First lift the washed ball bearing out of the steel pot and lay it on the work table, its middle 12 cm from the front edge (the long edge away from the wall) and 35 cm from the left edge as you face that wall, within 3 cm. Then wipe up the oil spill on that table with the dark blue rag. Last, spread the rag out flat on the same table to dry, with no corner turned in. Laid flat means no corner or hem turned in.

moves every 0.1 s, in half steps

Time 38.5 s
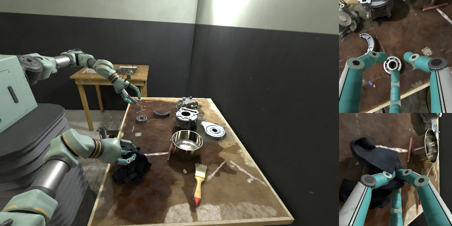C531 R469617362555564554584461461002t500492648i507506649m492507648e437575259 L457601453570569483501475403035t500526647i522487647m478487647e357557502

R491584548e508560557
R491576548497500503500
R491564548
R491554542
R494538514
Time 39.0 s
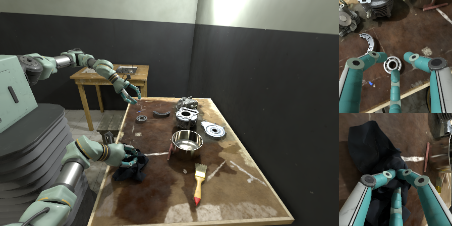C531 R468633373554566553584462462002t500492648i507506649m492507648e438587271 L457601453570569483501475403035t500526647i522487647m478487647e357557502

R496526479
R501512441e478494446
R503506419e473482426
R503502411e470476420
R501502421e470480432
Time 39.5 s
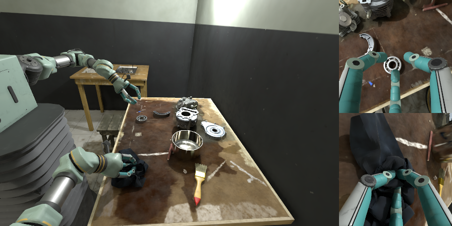C531 R468635360554565553584462461002t500492648i507506648m492507648e433587261 L457601452570569483501475403035t500526647i522487647m478487647e357557502

R496502465e486492471
R493502515e507506516
R489502561e524520560
R486502580e530526577
R486502578e527522577
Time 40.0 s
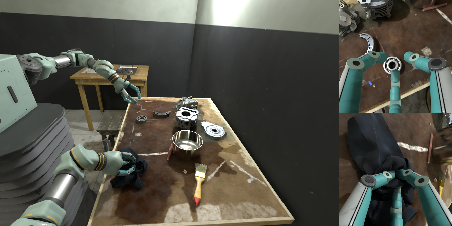C531 R467635366554566553584462462002t500492648i507506648m492507648e434588264 L457601452570569483501475403035t500526647i522487647m478487647e357557502

R485502556e519516557
R490502507e503504511
R494502459e485494462
R496502421e472484425
R497502408e466478416
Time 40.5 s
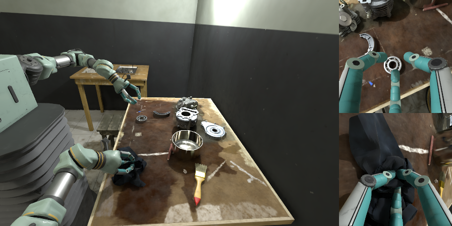C531 R466635364554566553584462462002t500492648i507506648m492507648e434589264 L457601453570569483501475403035t500526647i522487647m478487647e357557502

R496502429
R496502465
R491502517
R489502558
R484502585
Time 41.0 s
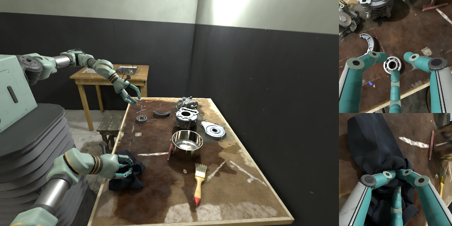C531 R465635363554566553584462462002t500492648i507506648m492507648e432588260 L457601452570569483501475403035t500526647i522487647m478487647e357557502

R484502585e530524585
R488502548e518512550
R490502501e501500504
R495502452e484492457
R496502424e473484429
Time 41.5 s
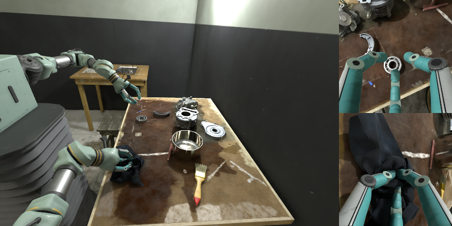C531 R463635367554566553584462462002t500492648i507506648m492507648e434591267 L457601453570569483501475403035t500526647i522487647m478487647e357557502

R499502412e467480420
R498502424e469480430
R495502469e488492473
R491502520e510508521
R488502562e526522564
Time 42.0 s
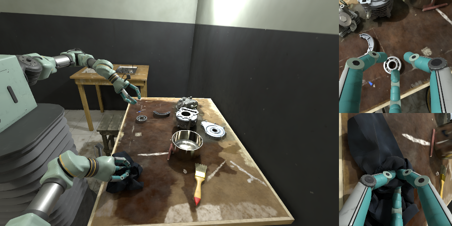C531 R463635359554565553584462462002t500492648i507506648m492507648e430588257 L457601452570569483501475403035t500526647i522487647m478487647e357557502

R484502582e531528581
R486502575e527524577
R488502554e517518555
R491502503e500504506
R494502456e484492457
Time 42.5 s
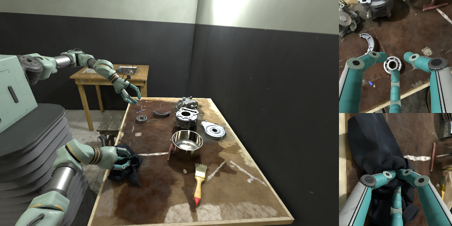C531 R461635370554566553584462462002t500492648i507506648m492507648e435592270 L457601453570569483501475403035t500526647i522487647m478487647e357557502

R497502419e470480423
R499502407e463476410
R499502415e466476422
R498502435e471480439
R498502460e482488464
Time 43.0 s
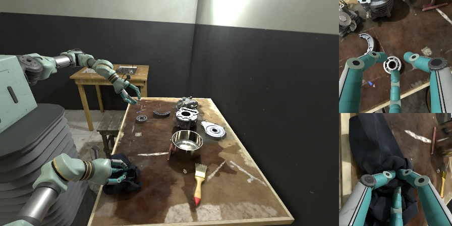C531 R461635354554565553584462462002t500492648i507506648m492507648e428588254 L457601452570569483501475403035t500526647i522487647m478487647e357557502

Re492494486
hold
hold
hold
R501488496500500500500 L497494486501506496500t500503499i503498500m496498500
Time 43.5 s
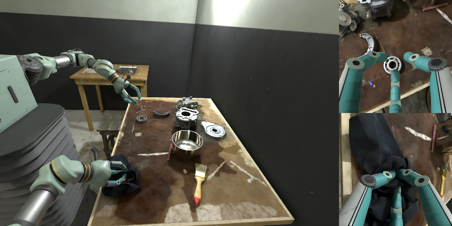C531 R461635353554565553584462461002t500492648i507506648m492507648e427587252 L457601453570569483501475403035t500526647i522487647m478487647e357557502

R507472496 L495492474500514492500t500505499i505498500m495498500
R514446497501502499500 L494490456500524486500t500504500i504498500
R518422502503502497500 L491488445499532482500
R520410503504502496500e524442499 L493486435499538476500m499499500
R523404503504502496500 L493486432499540476500
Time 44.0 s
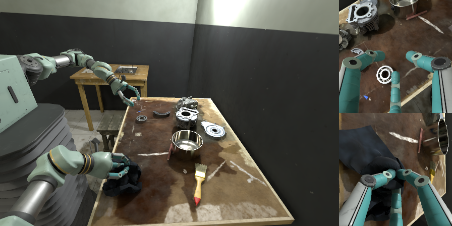C531 R464622353555564554583461460002t500492648i507506648m492507648e430581251 L456599442573561469479476405044t500530647i526485647m474485647e356557502

R524404502504502496500 L491486431499540476500
R523402503 L493486429499540476500
R523402503504500496500 L494488431499542476500
R524400505504502496500 L494488431499542476500
R524398505504502496500e515426505 L493488432499542476500
